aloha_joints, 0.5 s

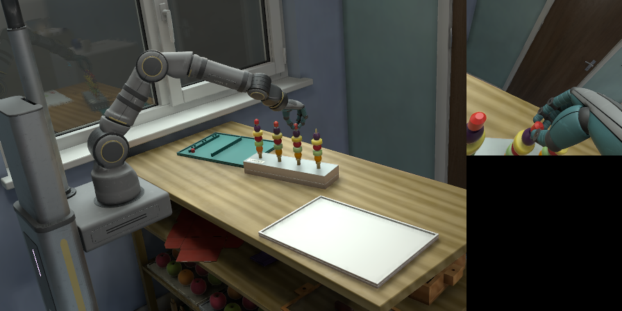R joints 12 33 -20 85 57 31 -46, 610 -193 186, 19 18 -97, 94 -30 13, 6, tips 12 30 104, 20 50 105, 5 48 105. Torso joints 528. Base. Camera -479 -1388 746, 53 76 -37, 79 -61 -12
[0.215, 0.569, -0.341, 1.477, 1.002, 0.540, -0.798, 0.08, 0.012, 0.030, 0.104, 0.020, 0.050, 0.105, 0.005, 0.048, 0.105, 0.528, 0.000, 0.000, 0.000]

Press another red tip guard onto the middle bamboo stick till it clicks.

[0.216, 0.569, -0.338, 1.480, 1.003, 0.537, -0.799, 0.00, 0.014, 0.043, 0.099, 0.018, 0.042, 0.103, 0.005, 0.043, 0.102, 0.528, 0.000, 0.000, 0.000]
